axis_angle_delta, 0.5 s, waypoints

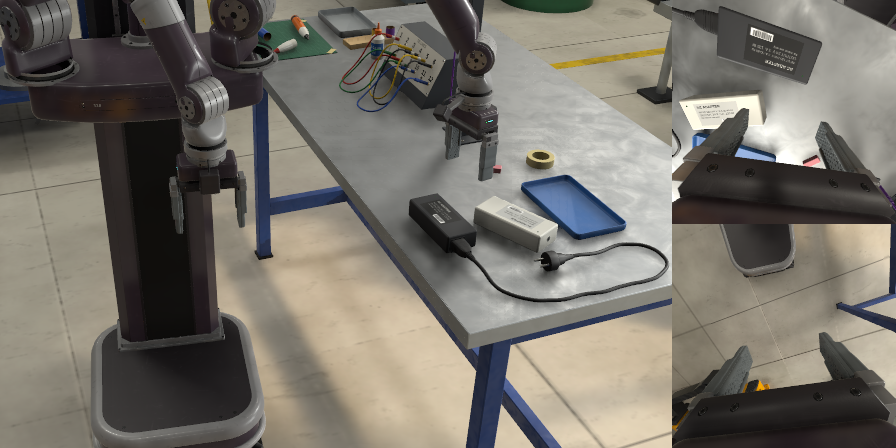R 406 81 118, 0 0 -100, 0 100 0, 94. L 267 596 106, 3 2 -100, -95 -31 -3, 94. Camera 1734 -12 955, -82 19 -54, 22 98 2

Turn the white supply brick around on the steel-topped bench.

right position: 0.0 0.0 0.0
left position: 4.0 2.8 0.1; rotation: -0.02 -0.04 1.00 45.1
